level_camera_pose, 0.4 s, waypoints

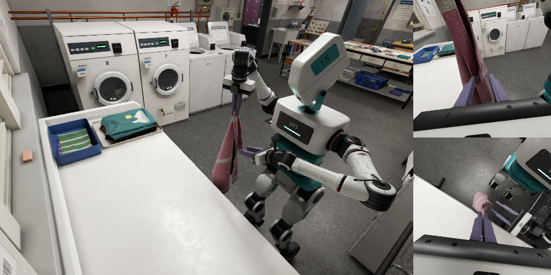R 161 467 887, 5 99 11, 86 1 -51, 3. L 236 668 866, -48 42 77, 85 0 53, 41. Base. Camera 1731, 3 57 82, 100 -6 0
R540617472505599511586501449003 L559667467452542577585500553041 B500500500

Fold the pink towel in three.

R540617472505599511586501449000 L555671473452542577584500554041
